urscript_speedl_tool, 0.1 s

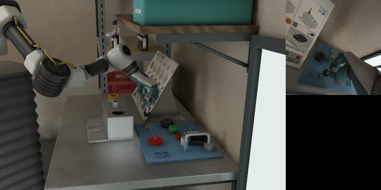R 19 383 1168, 0 100 0, 100 0 -5, 1, tips 15 38 124, 24 56 125, 6 54 125, -10 40 62, -21 39 56. Base. Camera 517, 0 29 96, 100 0 0

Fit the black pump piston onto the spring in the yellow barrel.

speedl(in_tool([0.147, -0.129, -0.098, -0.03, -0.01, -0.40]), a=5)
rq_move(255)
set_thumb([0.000, 0.000, 0.000])
set_index([0.000, 0.000, 0.000])
set_middle([0.000, 0.000, 0.000])
set_ring([0.001, -0.001, -0.012])
set_little([0.000, 0.000, 0.000])
set_base([0.000, 0.000, 0.00])
